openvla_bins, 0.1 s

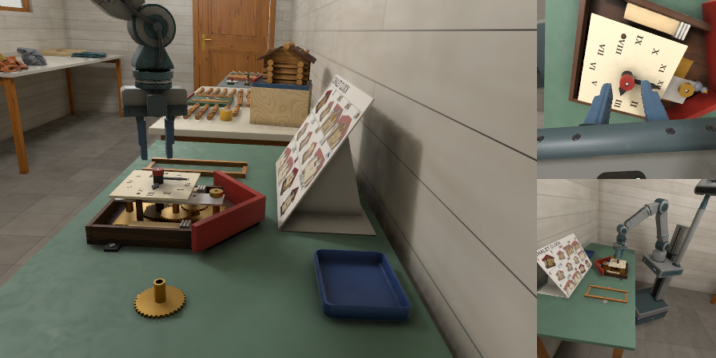R -212 -51 762, -5 94 35, 93 -8 37, 35. Base. Camera 1186, 5 -94 -35

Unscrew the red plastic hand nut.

128 134 129 128 128 128 81 128 128 128
